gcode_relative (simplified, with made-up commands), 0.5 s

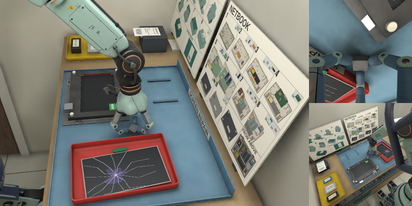R 450 -20 17, 6 -6 -100, 98 22 5, 31, tips 0 -26 133, 22 13 133, -17 10 133. Base. Camera 297 -645 662, 25 73 -64, 96 -28 6

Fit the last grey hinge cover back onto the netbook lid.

G91 G1 X-0.2 Y-0.1 Z7.5 A0.0 B0.0 C0.0 S9.8
M100 (thumb) 0.0 10.1 -5.2
M100 (index) -11.0 -6.6 -7.1
M100 (middle) 9.0 -5.5 -7.0
